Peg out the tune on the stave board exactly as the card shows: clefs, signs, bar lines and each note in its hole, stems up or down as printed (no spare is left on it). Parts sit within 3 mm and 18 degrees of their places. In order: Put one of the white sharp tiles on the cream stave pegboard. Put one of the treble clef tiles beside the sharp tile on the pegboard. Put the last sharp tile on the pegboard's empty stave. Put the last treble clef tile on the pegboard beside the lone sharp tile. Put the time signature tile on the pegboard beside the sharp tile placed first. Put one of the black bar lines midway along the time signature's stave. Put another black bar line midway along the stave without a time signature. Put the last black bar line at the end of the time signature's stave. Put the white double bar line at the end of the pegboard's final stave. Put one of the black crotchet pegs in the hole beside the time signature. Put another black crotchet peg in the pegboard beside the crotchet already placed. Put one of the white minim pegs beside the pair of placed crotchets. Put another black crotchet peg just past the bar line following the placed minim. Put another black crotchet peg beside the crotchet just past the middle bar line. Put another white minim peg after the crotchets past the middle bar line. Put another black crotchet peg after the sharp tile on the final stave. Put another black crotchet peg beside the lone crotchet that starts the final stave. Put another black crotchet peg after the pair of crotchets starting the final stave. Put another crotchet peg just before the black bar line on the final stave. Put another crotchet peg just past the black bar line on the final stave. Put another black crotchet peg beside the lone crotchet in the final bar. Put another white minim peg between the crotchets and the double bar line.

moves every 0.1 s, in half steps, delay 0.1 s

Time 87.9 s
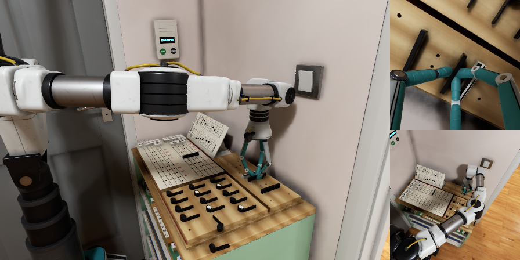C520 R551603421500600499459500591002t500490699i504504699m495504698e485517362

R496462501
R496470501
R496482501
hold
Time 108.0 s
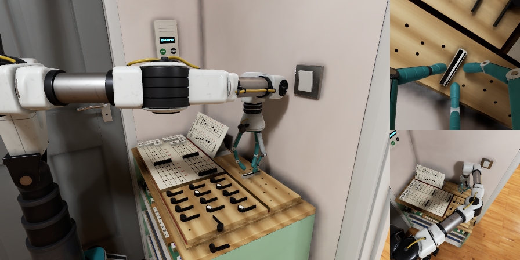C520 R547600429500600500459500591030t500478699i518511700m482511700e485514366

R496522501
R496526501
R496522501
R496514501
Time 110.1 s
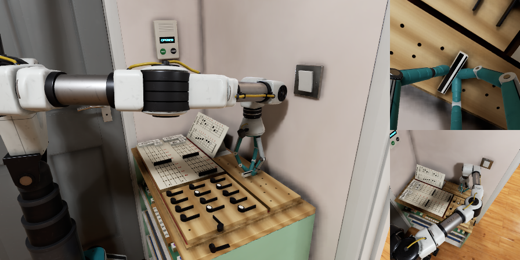C520 R547603429500600500459500591008t500484699i505506697m495506697e485516366

R498470501
hold
Ri491488495m509488495
hold
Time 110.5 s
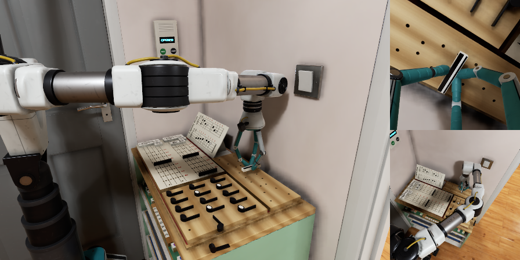C520 R547598429500600500459500591008t500484699i505506697m495506697e485514365

hold
R492494501
R485494499
R465492497e498490475
R441490495i492487495m508487495
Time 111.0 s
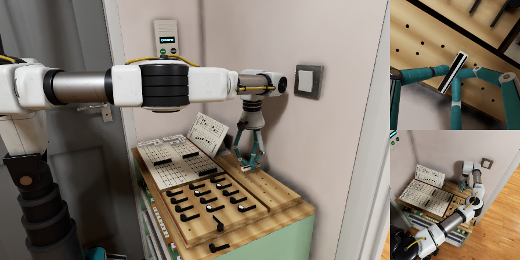C520 R547598429500600500459500591008t500484699i505506697m495505697e485513365

R411488493
R389488490497500499500
R373488487
R366490487
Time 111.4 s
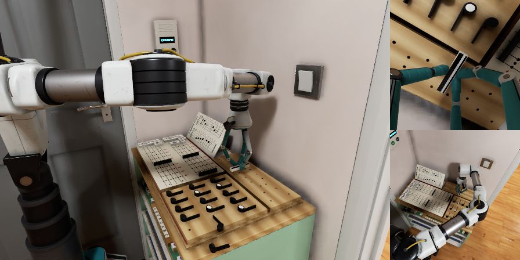C520 R534596428501600499459501591007t500484699i505505697m495505697e484510355

R363494488498500501500
R363496488
R364498488496500501500e484494455
R364498488i493487496m507487496e486492467
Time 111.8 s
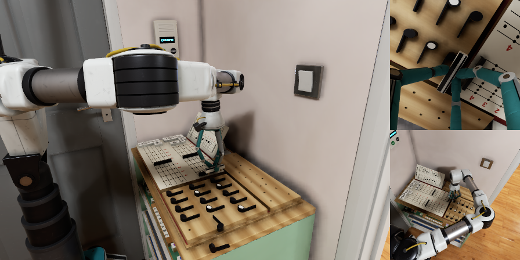C520 R512596425502600498459502591007t500484699i505505697m495505697e481508344

R371500488e488494472
R380504491e490498478
R404508491499500503500
R430512495
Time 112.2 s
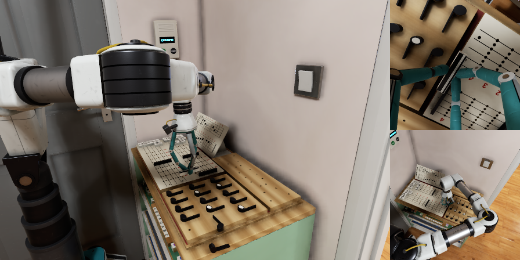C520 R490596423502600497459504591007t500483699i505505697m495505697e479507339

R459514497498500501500
R478514499
R490512501
R494508500t500518494i494487495m506487495
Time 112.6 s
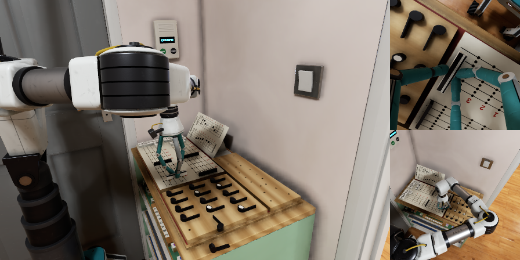C520 R481598422502600496459504591007t500483699i505505697m495505697e478508338

R496504501
hold
hold
R498498501
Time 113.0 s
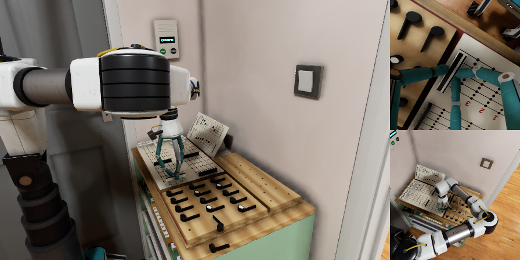C520 R480600422501600496459504591007t500483699i505505697m495504697e479509338

Ri495487496
hold
R498500501
R496502501
R496504501i496487496m505487496
R496506501500498500500
R498508501
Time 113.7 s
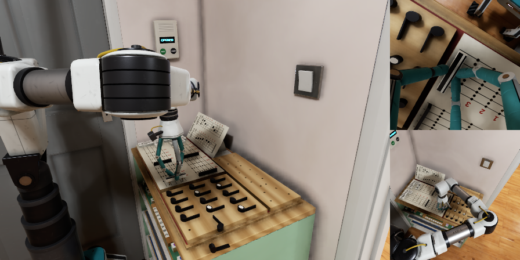C520 R480600422501600496459504591007t500483699i505504697m495504697e479509338

R498510501
R499512503
R499514503
R498512501
